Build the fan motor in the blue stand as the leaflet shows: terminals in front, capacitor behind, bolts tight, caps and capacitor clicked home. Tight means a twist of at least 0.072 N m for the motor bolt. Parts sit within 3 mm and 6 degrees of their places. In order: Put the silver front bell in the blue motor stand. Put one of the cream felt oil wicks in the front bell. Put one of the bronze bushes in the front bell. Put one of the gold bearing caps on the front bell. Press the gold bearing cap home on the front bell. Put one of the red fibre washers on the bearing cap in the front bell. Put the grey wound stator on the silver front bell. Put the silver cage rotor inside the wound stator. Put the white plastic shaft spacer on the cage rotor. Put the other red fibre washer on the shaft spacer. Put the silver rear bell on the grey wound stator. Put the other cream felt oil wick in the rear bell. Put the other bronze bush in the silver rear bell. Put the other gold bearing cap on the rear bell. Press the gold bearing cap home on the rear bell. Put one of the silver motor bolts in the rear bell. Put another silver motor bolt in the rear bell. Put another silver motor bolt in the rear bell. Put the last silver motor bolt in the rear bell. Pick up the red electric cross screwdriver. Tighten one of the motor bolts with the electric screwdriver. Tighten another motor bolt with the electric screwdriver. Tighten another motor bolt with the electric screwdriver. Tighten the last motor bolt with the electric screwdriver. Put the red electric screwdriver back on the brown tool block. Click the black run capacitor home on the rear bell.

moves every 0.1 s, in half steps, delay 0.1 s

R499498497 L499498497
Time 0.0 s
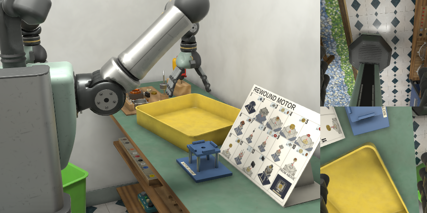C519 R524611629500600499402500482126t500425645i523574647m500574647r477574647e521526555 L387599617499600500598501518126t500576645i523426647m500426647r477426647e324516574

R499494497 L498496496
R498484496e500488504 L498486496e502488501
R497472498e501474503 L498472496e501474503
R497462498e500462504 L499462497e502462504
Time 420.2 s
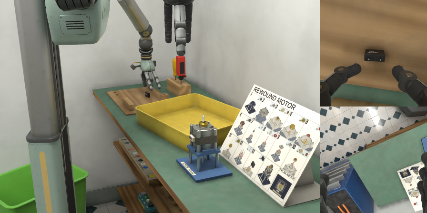C519 R509540489499600500500500600126t500425645i523574647m500574647r477574647e437455505 L479658813501600500457500590032t500532644i523402633m500481644r477400631e451526772

Li500497498m500487503
L498502499
L496512500502498501500i500496496e504514498
L493526500i500497497
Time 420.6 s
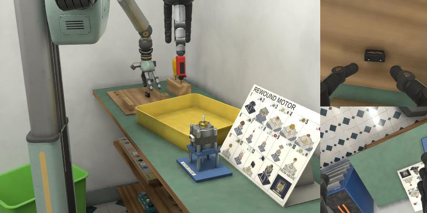C519 R509540489499600500500500600126t500425645i523574647m500574647r477574647e437455505 L479659813500600500456500590046t500533645i523399631m500469647r477398629e451527772

L491534499500498500500i500498498
L497534498
L497528498
L498518499
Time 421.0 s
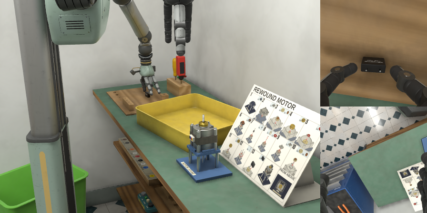C519 R509540489499600500500500600126t500425645i523574647m500574647r477574647e437455505 L478667813500600500455500589046t500533645i523398629m500469647r477398629e455534770

L498508499
hold
hold
hold
Lt500496500m500504500
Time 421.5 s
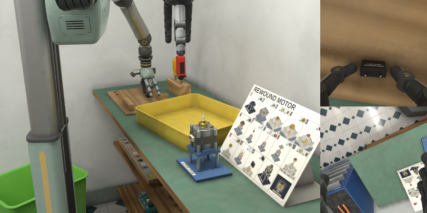C519 R509540489499600500500500600126t500425645i523574647m500574647r477574647e437455505 L478668813500600500455500589046t500533645i523398629m500469647r477398629e455535770

Lt500495500m500505500
Lm500505500
Lt500495500m500505500
Lt500495500m500505500
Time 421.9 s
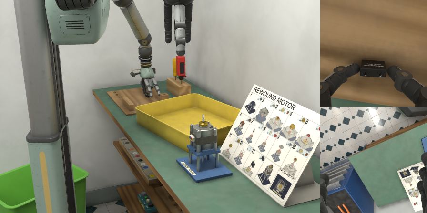C519 R509540489499600500500500600126t500425645i523574647m500574647r477574647e437455505 L478668813500600500455500589037t500529645i523398629m500474647r477398629e455535770

Lt500495500m500505500
Lt500499500m500502500
Lt500489497i500503503m500517494r500503503
Lt500480492i500506505m500531486r500506505
Lt500474489m500538480
L498486499i500506505m500537481r500506505
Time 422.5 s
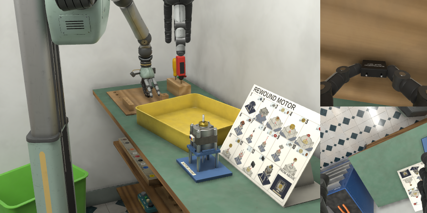C519 R509540489499600500500500600126t500425645i523574647m500574647r477574647e437455505 L478668813500600500455500589031t500526645i523401632m500477646r477401632e455535770

L498466499t500474489i500506505m500538481r500506505
L504448489i500507505r500507505
L512436472t500475490i500507505r500507505
L523434446
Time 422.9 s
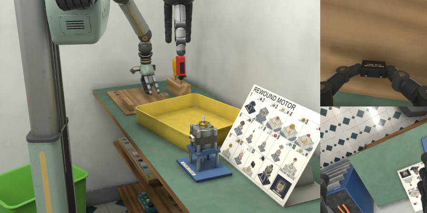C519 R509540489499600500500500600126t500425645i523574647m500574647r477574647e437455505 L479660812500600500455500589030t500525644i523408638m500477646r477408638e449526773

L534440423i500505503r500505503
L545446404499502502500
L549456397
L552462392500502500500i500503502r500503502
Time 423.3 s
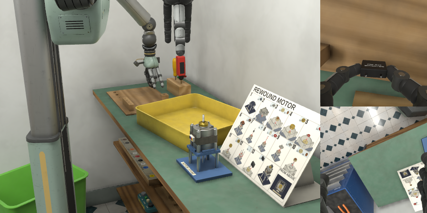C519 R509540489499600500500500600126t500425645i523574647m500574647r477574647e437455505 L487648794500600500456500590030t500525644i523414641m500477646r477414641e441519774

L551468393500502500500
L551472390
L553476387497502501500
L552478389497504501500i500499499r500499499
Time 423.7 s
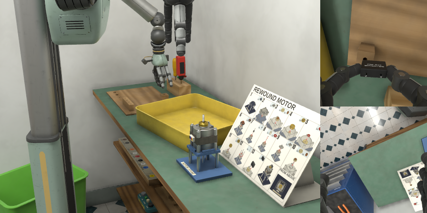C519 R509540489499600500500500600126t500425645i523574647m500574647r477574647e437455505 L499641771500600501457499590030t500525644i523416643m500477646r477416643e445519774

L554476385500504500500
L552476389e564510489
L551478386500504500500i500502501r500502501
L553476387
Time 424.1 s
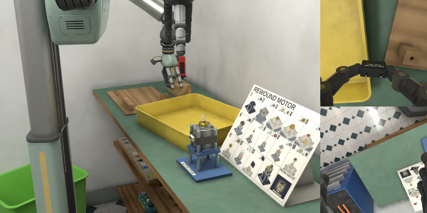C519 R509540489499600500500500600126t500425645i523574647m500574647r477574647e437455505 L510636746500600501459499591030t500525644i523415642m500477646r477415642e458522771

L551478386499504502500
L551478390
L553476387498504499500e596506455
L551476386
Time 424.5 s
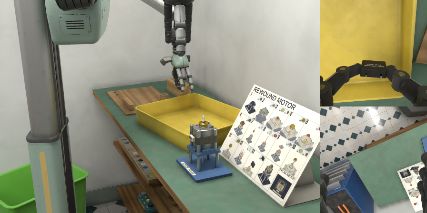C519 R509540489499600500500500600126t500425645i523574647m500574647r477574647e436455505 L522632722500600501462499592030t500525644i523417643m500477646r477417643e477524764

L549476385500504500500
L544480386
L543480384500502500500
L537482382500504500500e587496415
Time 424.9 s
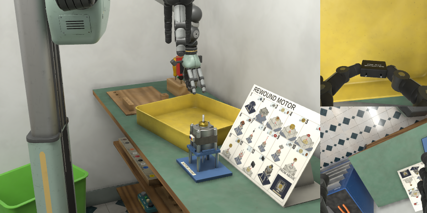C519 R509540489499600500500500600126t500425645i523574647m500574647r477574647e436455505 L532628700500600501464499593030t500525644i523417643m500477646r477417643e492526753

L533482380e584482408
L528484382500502500500e573488404
L523488379498504499500e567480398
L517490376498504499500e561484388
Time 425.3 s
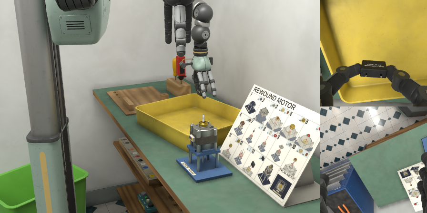C519 R509540489499600500500500600126t500425645i523574647m500574647r477574647e436455505 L540624671500600501466499594030t500525644i523417643m500477646r477417643e513523728

L513490380e549496389
L508492377498502499500e539498386
L504496375498504499500e533488380
L499494379e523492381
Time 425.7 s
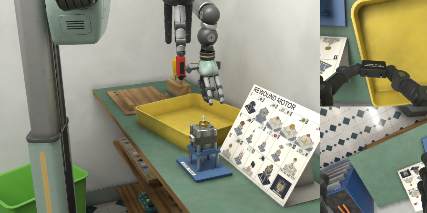C519 R509540488499600500500500600126t500425645i523574647m500574647r477574647e436455505 L543623644500600501468499595030t500525644i523417643m500477646r477417643e522521703

L493496378500502500500e513504380
L491498381500502500500e503510381
L487502388e496500381
L489500408498502499500e492490400
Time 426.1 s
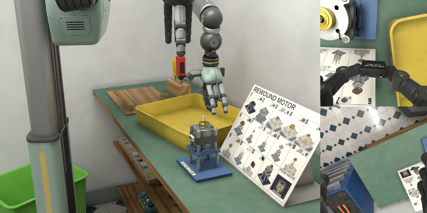C519 R509540488499600500500500600126t500425645i523574647m500574647r477574647e436455505 L542623617500600501470499595030t500525644i523417643m500477646r477417643e523521678

L492500430e488494426
L492498454
L495498474
L497498489
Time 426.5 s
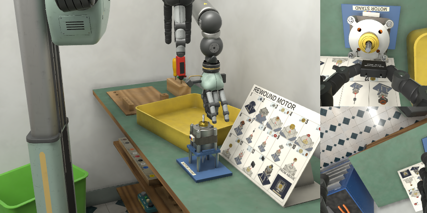C519 R509540488499600500500500600126t500425645i523574647m500574647r477574647e436455505 L541623603500600501471499596030t500525644i523417643m500477646r477417643e521520666

hold
hold
hold
hold
hold
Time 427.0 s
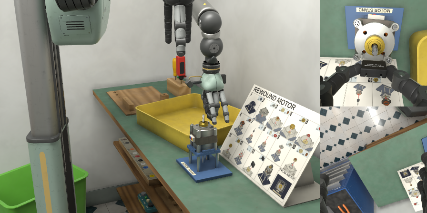C519 R509540488499600500500500600126t500425645i523574647m500574647r477574647e436455505 L541623602500600501471499596030t500525644i523417643m500477646r477417643e521520665

L497500505
L498500508
hold
hold
hold
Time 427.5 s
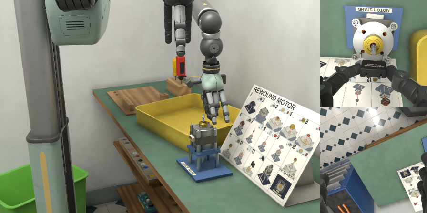C519 R509540489499600500500500600126t500425645i523574647m500574647r477574647e436455505 L541623602500600501471499596030t500525644i523417643m500477646r477417643e521521666

L496502500500502500500
L495508497499504502500
L495510497
L496510500
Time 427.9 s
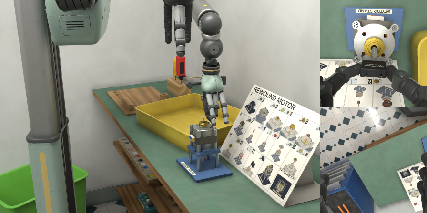C519 R509540488499600500500500600126t500425645i523574647m500574647r477574647e436455505 L541625602499600500472499596030t500525644i523417643m500477646r477417643e521522665

L496508502498500499500
L496506502
hold
hold
